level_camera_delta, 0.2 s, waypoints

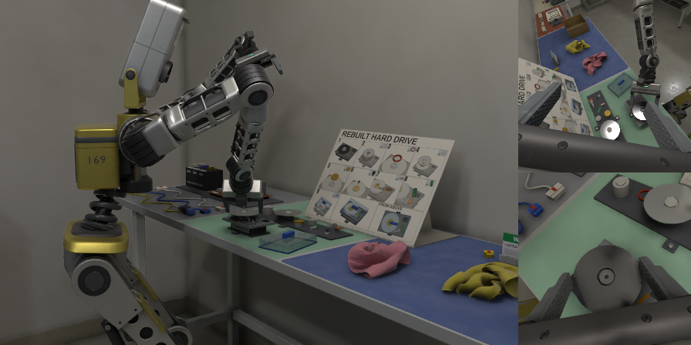R -44 392 1754, 4 71 70, 100 0 -6, 89. L 12 1 1922, 30 53 -79, -92 39 -8, 110. Base. Camera 1259, 0 16 99, 100 0 0

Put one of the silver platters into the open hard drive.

R500504500500499500497 L500501499 B500500500
